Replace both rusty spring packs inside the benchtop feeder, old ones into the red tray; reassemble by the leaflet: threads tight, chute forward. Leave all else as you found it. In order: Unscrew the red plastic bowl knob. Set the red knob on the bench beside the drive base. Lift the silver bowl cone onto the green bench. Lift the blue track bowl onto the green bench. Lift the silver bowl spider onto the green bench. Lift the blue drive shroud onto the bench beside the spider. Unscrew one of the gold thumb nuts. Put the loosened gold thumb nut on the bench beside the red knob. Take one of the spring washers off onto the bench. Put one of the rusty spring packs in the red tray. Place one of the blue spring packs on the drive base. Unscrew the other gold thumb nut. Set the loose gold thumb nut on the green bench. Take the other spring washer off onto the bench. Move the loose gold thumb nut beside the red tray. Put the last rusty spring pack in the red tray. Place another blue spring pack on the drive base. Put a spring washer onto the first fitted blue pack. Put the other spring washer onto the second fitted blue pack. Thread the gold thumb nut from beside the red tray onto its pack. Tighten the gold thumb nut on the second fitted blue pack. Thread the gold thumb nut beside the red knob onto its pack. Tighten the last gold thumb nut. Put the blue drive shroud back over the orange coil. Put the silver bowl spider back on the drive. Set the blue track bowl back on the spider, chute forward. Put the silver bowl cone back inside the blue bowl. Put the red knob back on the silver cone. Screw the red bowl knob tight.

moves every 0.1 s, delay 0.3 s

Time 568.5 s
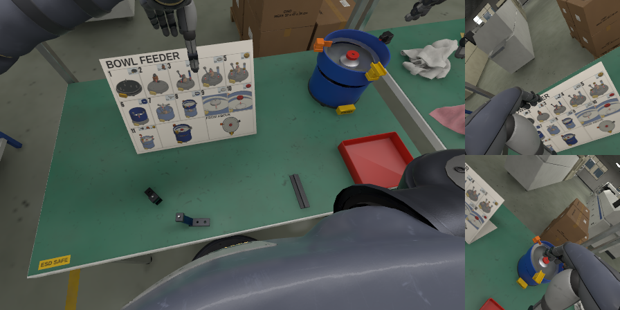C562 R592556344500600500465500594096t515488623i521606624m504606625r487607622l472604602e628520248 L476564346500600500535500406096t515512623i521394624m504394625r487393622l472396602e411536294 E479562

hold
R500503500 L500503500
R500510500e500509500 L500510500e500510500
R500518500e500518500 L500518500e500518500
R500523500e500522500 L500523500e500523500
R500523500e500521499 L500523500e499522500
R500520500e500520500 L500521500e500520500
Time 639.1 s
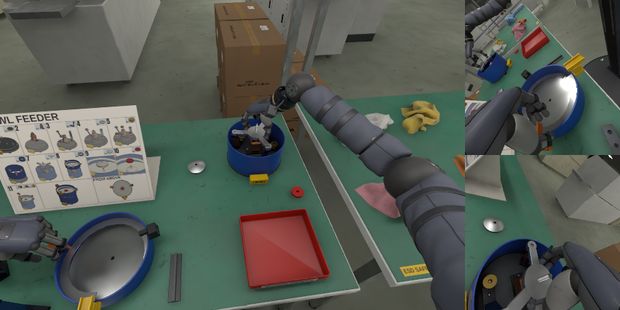C548 R519615383500600500423500563058t515508624i524582625m506580625r490540566l478539559e586581308 L393623286500600500402500478024t515473624i524434625m506433625r490460566l479461560e360542214 E494548

R500494500t502536492r500500497
R499488499t502537491i498481497m500481495r500500497l501501498
R496481496i498480497m500481495l501501498
R491478490r500500497l500500498
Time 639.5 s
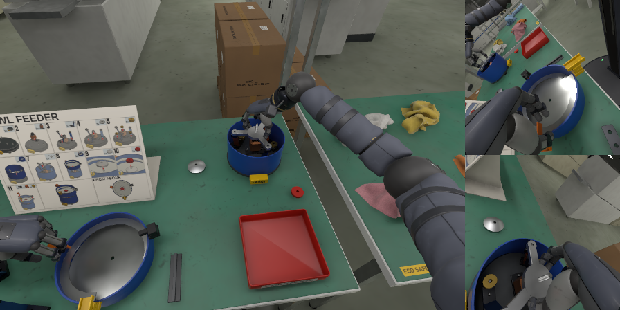C548 R519615383500600500423500563052t515512624i524579625m506579625r490540563l479539557e586580308 L393623286500600500402500478024t515473624i524434625m506433625r490460566l479461560e360542214 E494548

R482482479500501500500r500500497l500500498
R472489468
R466497460500501500500r500501497l500501498
R463501458500501500500
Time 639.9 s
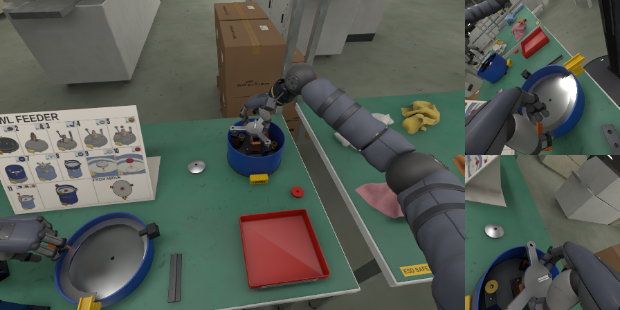C548 R514607379500600500423500564052t514512624i524579625m506578625r490540560l479540554e586578308 L393623286500600500402500478024t515473624i524434625m506433625r490460566l479461560e360542214 E494548

R462506458499501500500
R463508459499501500500r499501499l500501499e488509501
R464512459500501500500
R465516460500501500500
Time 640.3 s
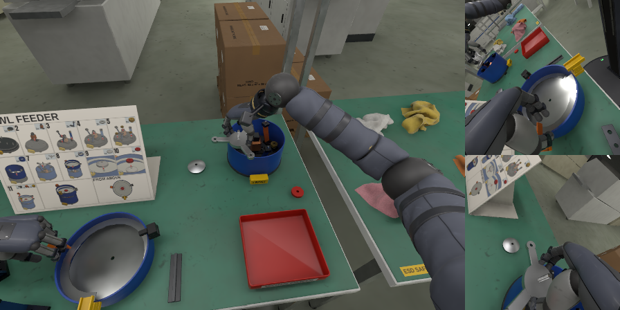C548 R499608361500600500424500565052t514512624i524579625m506578625r491541557l479541552e584583308 L393623286500600500402500478024t515473624i524434625m506433625r490460566l479461560e360542214 E494548

R465521461t504537491r500502499
R467526463499501500500
R470532466
R474538471500501500500
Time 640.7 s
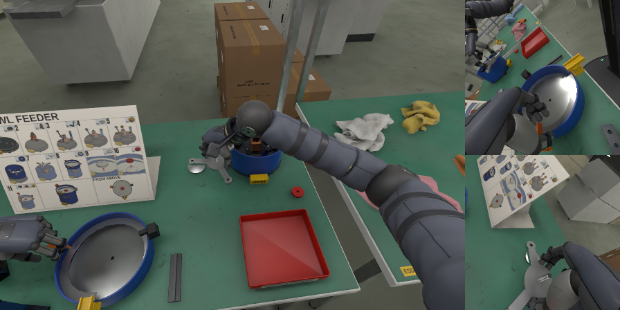C548 R484615344500600500425500566052t514512624i524579625m506578625r490542556l478542551e576589307 L393623286500600500402500478024t515473624i524434625m506433625r490460566l479461560e360542214 E494548

R481542478
R488543485
R495537493
R498529497
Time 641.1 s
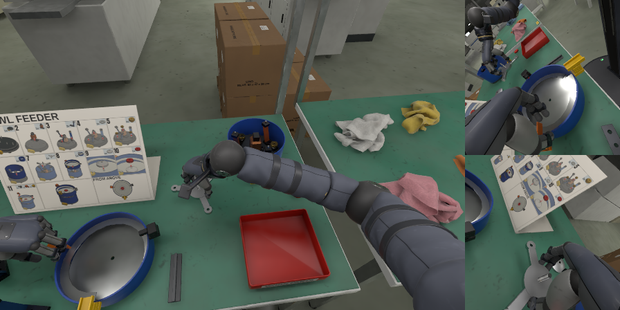C548 R472631332500600500426501567052t515511624i524579625m506578625r490543556l478542551e569599302 L393623286500600500402500478024t515473624i524434625m506433625r490460566l479461560e360542214 E494548

R500521499
R500515500t502529495i498485498m500486497e502503496
R501507501t501510499i499495499m500495499e502500499
Rt500499500i500501500m500501500e501499500
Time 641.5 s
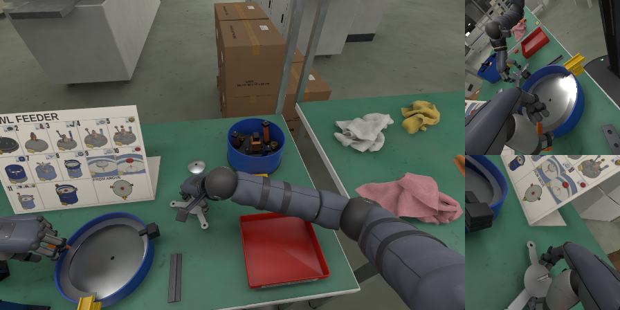C548 R471644329500600500426501567052t515511624i524579625m506578625r490543556l478542551e568604298 L393623286500600500402500478024t515473624i524434625m506433625r490460566l479461560e360542214 E494548

Rt500498500i500502500m500502500
R500499500t500497500i500503500m500503500
R500494500t500497500i500504500m500504500
R500487500t500490500i500512500m500512500r500498504l501498502
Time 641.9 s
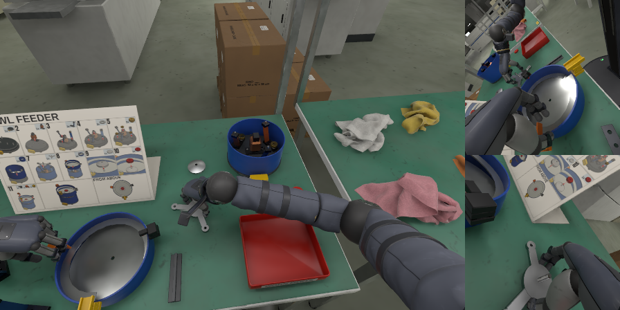C548 R471646330500600500426500567056t515509624i524580626m506579625r490543556l478542551e568604297 L393623286500600501402500478024t515473624i524434625m506433625r490460566l479461560e360542214 E494548

R500480500t500489500i500513500m500514500l500499503
R500476500t500492500r500498507l501498506
R500474499t500498500r500500504
R500475500r500500502l500500503
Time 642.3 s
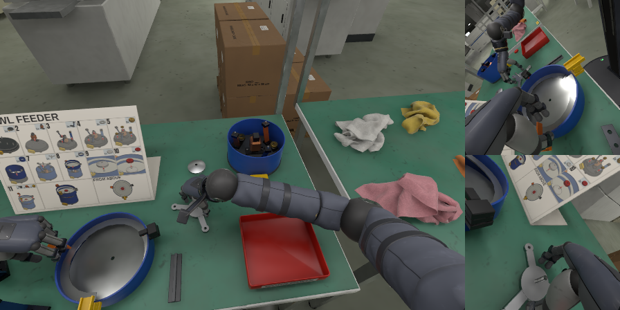C548 R471641330500600500426500567076t514500625i524591626m506590625r490541559l479540553e568603299 L393623286500600500402500478024t515473624i524434625m506433625r490460566l479461560e360542214 E494548

R500483500m501500500r500500502l500500502
Rl500500502
Ri499500500r500500502
Rr500500502
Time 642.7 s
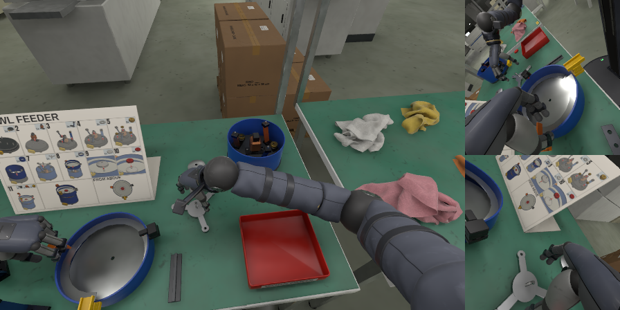C548 R471632330500600500426500567082t514498625i524595626m506595625r490541563l478540558e567600302 L393623286500600500402500478024t515473624i524434625m506433625r490460566l479461560e360542214 E494548

R501498501t501502500i500499500m500499500r500499502 L501497501
R505485504500499500500t501507501i500497500m500496500r500499501 L507486505500499500500
R512471508500497500500t500502500m500497500 L515474511
R525465517500493500500t500503500i500495500m500495500e523476512 L528470522500498500500
R538465527500490500500t500505499i500492500m500495500 L540473532500497500500t500502500m500499500
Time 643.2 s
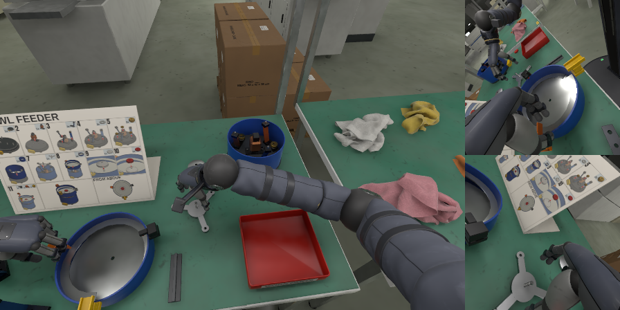C548 R471631330500600500426500567081t515499625i524595625m507595625r490540566l479539559e568599302 L393622287500600500402500478024t515473624i524434625m506433625r490460566l479461560e360541214 E494548

R546470534500488500500t500509500i500495500m500495500 L547479538500496500500t500496499i500502499m500502499r500500499l500500499
R550477536500487500500t500510500i500493500m500492500 L550484540499496500500t500500501i500501500m500501500l499500500
R551482536500487501500t500511500i500489500m500488500 L550488541500495500500t500493499i500503499m500503499l500500499e504531553
R551486537500487501500t500503500i500497500m500498500 L550490541500495500500t500501501i500499501m500500501l500500501
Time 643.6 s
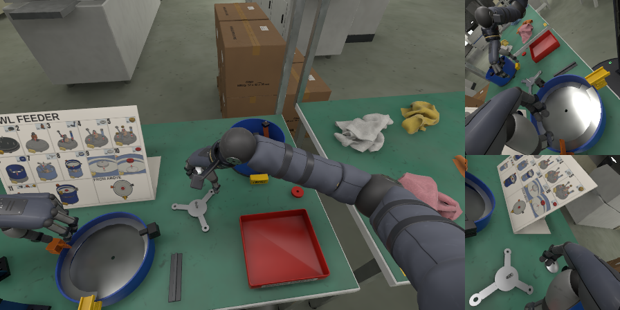C548 R483616339500600500419500558068t515505625i524587625m507589625r490540566l479539559e580588306 L407611298500600501403500475025t515473624i524434625m506433625r490460566l479461560e359549224 E494548

R552490537500486500500t501515498i499492499m499493498r500501498l500500498 L551492540500495500500t500495499i500502500m500502500l501500500
R553492538500486500500t500503500i500495500m500494500r500500501l500500501 L551495540500496500500t500503501i500499501m500499501r500500501l500500501
R553496538499486500500t500510500i500488500m500488500r500500501 L550496541501496500500
R553500537500485500500t499507500i501489500m500490501 L550498541501495500500
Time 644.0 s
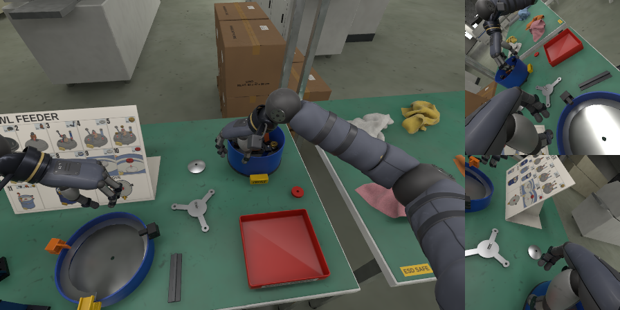C548 R505609354500600501409499541050t515515625i524580626m507581625r490540566l479539559e593580304 L428605315500600500405499468020t515470624i524435625m506435625r490460566l479461559e363562248 E494548

R552504537501485499500t500506499i500497500m500498500r500500499l501500500 L551499541501495499500e533509552
R549510535500487499500t501518495i499493498m500493497r500500497l500500498 L551500540501496499500e537505550
R538516527500490500500t500499500i500499500m500499500r499500500l500499500 L550502540501496500500e541504547
R526521518501492500500t501510497i499492498m500492498r500500499l500500499 L550505541500495500500e544504543
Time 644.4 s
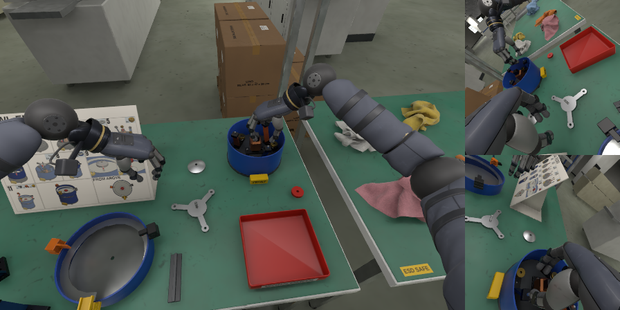C548 R528607370499600500402499521027t515526624i524567625m506569625r490540566l478539560e595575305 L450604333500600499407499462022t515472624i524435626m506435625r490460566l478461560e376568272 E494548

R514515509501496499500t499493503i501501501m500500502r500500502l500500501 L550506541500495500500e547502539
Rt500505499i500498499m500498499r500501500l501500500 L549507540501496500500e550501535
Rt501515495i499493498m499493497r500501498l500500498 L548511539501496500500e552501530
Rt500496501i500502501m500501501r500500501l501500500 L546514538501495499500e553502525
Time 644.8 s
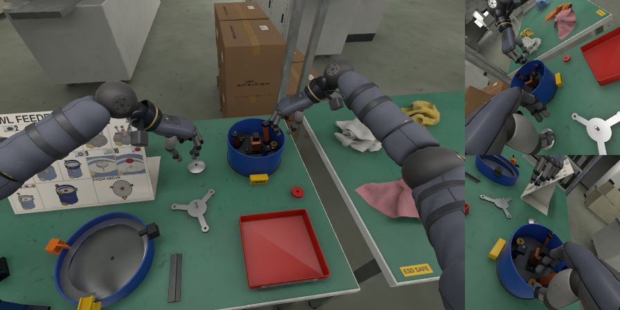C548 R543614381499600500400499507014t516534622i523563624m506564624r490540565l478539559e590574308 L473605350500600499410499456022t515472625i524435626m506435625r490460566l478461560e395569291 E494548

R500500500l500500501 L537520530e543504516
Ri501506502r500500502 L525522522502498500500e532506509
L511515512
L502506503501499500500
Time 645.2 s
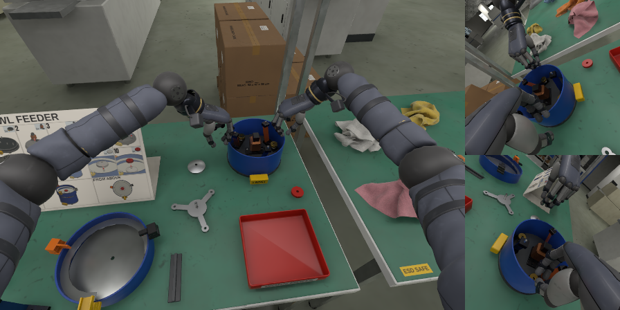C548 R543615381500600501400500507009t516538622i523562624m506562624r490540565l479539559e590574308 L493610367500600499413499451022t515472625i524435626m506435625r490460566l478461560e417570302 E494548

hold
hold
hold
hold
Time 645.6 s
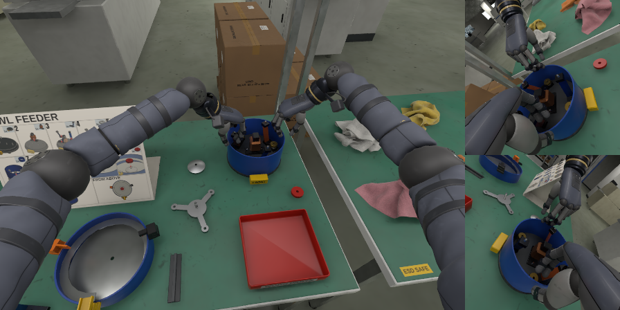C548 R543615381500600501400500507022t515528624i524565625m506565625r490541566l479539560e590574308 L498615371500600500414500450022t515472625i524435626m506435625r490460566l478461560e422571303 E494548

L499501501
hold
hold
hold
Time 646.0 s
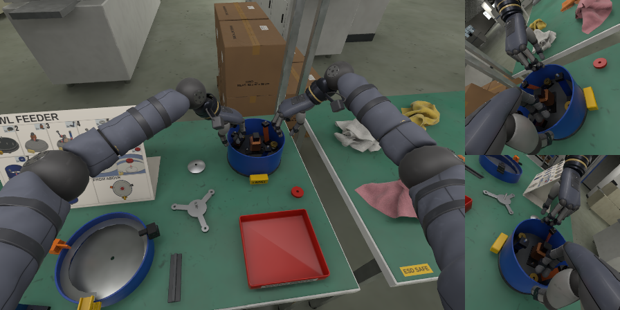C548 R543615381500600500400500507022t515528624i524565625m506565625r490541566l479539560e590574308 L498615371500600500414500450022t515472625i524435626m506435625r490460566l478461560e422571303 E494548

R499509500 L500509499
R498518501499499500500 L500518499
R498519500 L500519499
R499514500 L500513500
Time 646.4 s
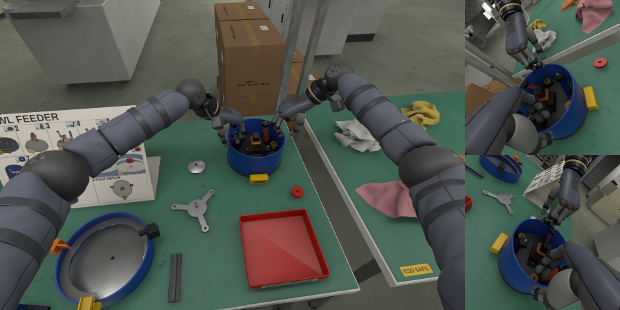C548 R543616381500600501400500507022t515528624i524565625m506565625r490541566l479539560e590575308 L498616371500600500414500449022t515472625i524435626m506435625r490460566l478461560e422572303 E494548

L500507499
hold
R500500500
Rt500505500i500496500m500495500 Lt500495500i500505500m500504500
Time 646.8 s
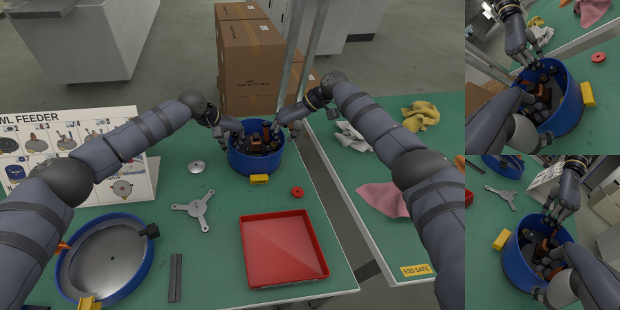C548 R543622381500600499400500506022t515528624i524565625m506565625r490541566l479539560e588577308 L498623370500600500414500450022t515472625i524435626m506435625r490460566l478461560e422575302 E494548

Rt500506500i500495500 Lt500494500i500506500m500505500
Rt500506500i500495500m500494500 Li500506500m500505500
Rt500505500i500494500m500494500 Lt500495500i500506500m500505500
Rt500505500i500495500m500494500 Lt500495500i500506500m500505500
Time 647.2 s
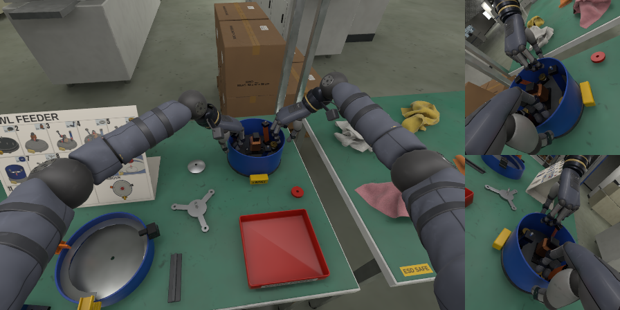C548 R543623381500600500400500506016t515532625i524562626m506562626r490541566l479539560e588577308 L498623370500600500414500450016t515468625i524438626m506437625r490460566l478461560e422575302 E494548

Rt500505500i500494500m500494500 Lt500495500i500506500m500505500
Rt500505500i500494500m500494500 Lt500495500i500506500m500505500
Rt500505500i500494500 Lt500495500m500505500
Rt500506498i499497499m500497498 L500500500t500499500i499503499m500501500
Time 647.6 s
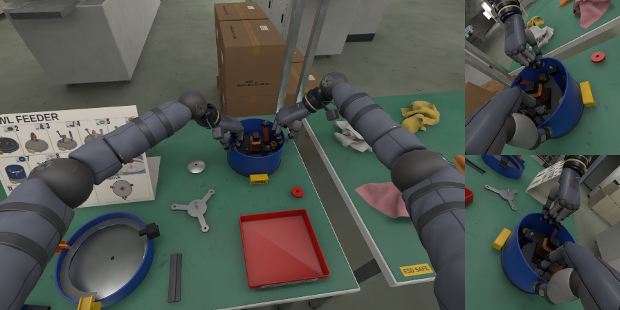C548 R543623381500600500400500506003t515538625i524556626m506555626r490541566l479539560e588577308 L498622370500600500414500450004t515463625i524445626m506443625r490460566l478461560e422575302 E494548

Rt502519492i497492496m499491494r500500497l500500498 Lt501487494i497509496m500505496r500500498l501500498
Rt504530484i496486492m498485490l501500497 Lt503474487i496514493m499511493r500500497l501500497
Rt504532482i496484491m498484490r500500497 Lt504466481i496517491m499514491
Rt504532483i496483492m498483490r500500497l501501497 Lm499512493r500500497l501500497
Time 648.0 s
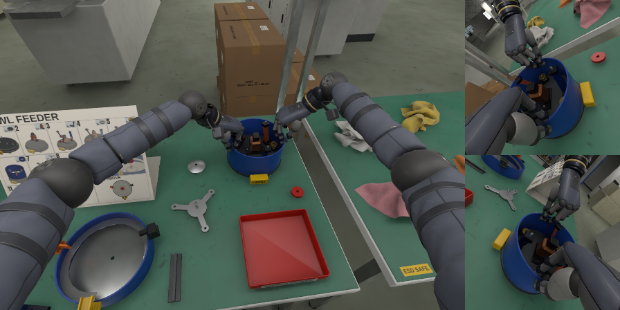C548 R543623381500600500400500506000t515540624i523553626m507553626r490541566l479539559e588577308 L498622371500600500414500449000t515461625i523448626m506447625r490460566l478461560e422575302 E494548

Rr500500497 Lt505467483i496518491m500513493r500500497
Rr500500497l500500498 Lt505468483l501500498
R500498499i492485493r500500497l500500498 L500498500r500500497l500500498
L500498499
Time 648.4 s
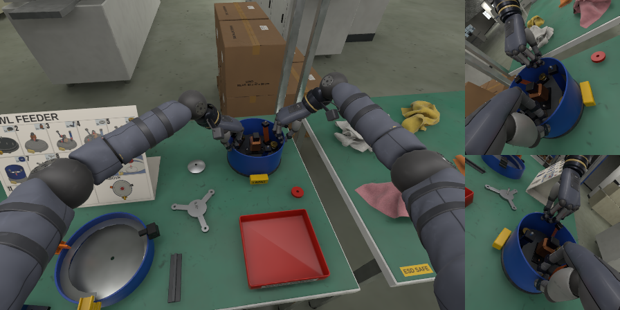C548 R543623381500600500400500506000t516541624i527552625m506552625r490541562l479540556e588577308 L498623370500600500414500450000t514459623i521448626m505448624r490460562l479461556e422575302 E494548

R500498499r500501497l500501498 L500498499i495518492r500500497l500500498
hold
Ri502484492l500501498
Rr499501498 Li495518491r499499498l500499499
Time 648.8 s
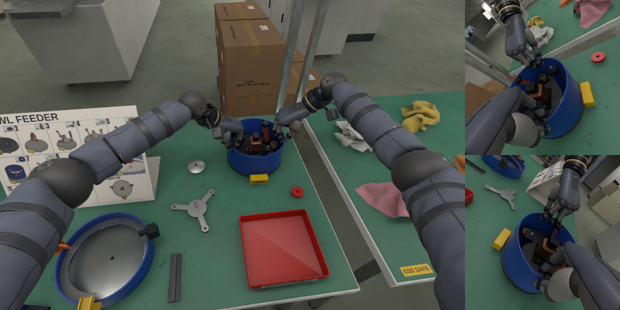C548 R543622381500600500400500506000t515541624i518552625m506552625r490541559l479540553e588577308 L498622370500600500414500450000t514459624i524448626m501448624r491460559l479461554e422575302 E494548

R500495500 L500495499
R500489500 L500489499
R500480500t503532483i502484493r500501499l500501499 L500480500i496519491m503514492r500499499l500499499
R500470499 L500471499
R500464499 L500465498
